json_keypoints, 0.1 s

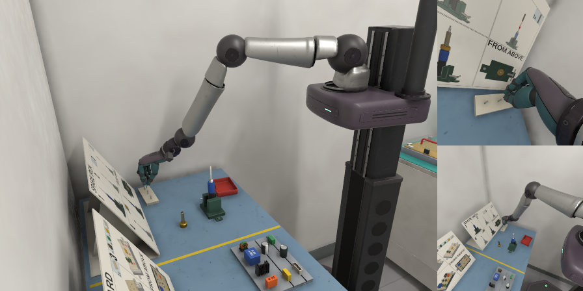R 712 -211 69, 22 -7 -97, 92 -31 23, 0, tips 15 40 125, 22 52 126, 4 53 126, -13 47 122, -28 49 109. Base. Camera 660 913 660, -19 -90 -38, -98 21 -3
{"arm": {"points": [686.4, -202.9, 185.5, 703.0, -208.4, 66.3, 721.5, -214.5, 70.9], "thumb": [14.9, 39.8, 124.7], "index": [21.7, 51.7, 125.8], "middle": [3.5, 53.2, 125.8], "ring": [-12.7, 47.0, 121.9], "little": [-27.9, 48.9, 109.1]}, "base": [0.0, 0.0, 0.000]}

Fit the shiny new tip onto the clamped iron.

{"arm": {"points": [686.5, -202.8, 193.7, 702.9, -208.3, 74.5, 721.4, -214.4, 79.0], "thumb": [15.2, 44.2, 122.7], "index": [21.3, 49.4, 125.1], "middle": [3.8, 52.0, 124.6], "ring": [-12.7, 46.9, 121.9], "little": [-27.8, 48.9, 109.1]}, "base": [0.1, 0.0, 0.000]}
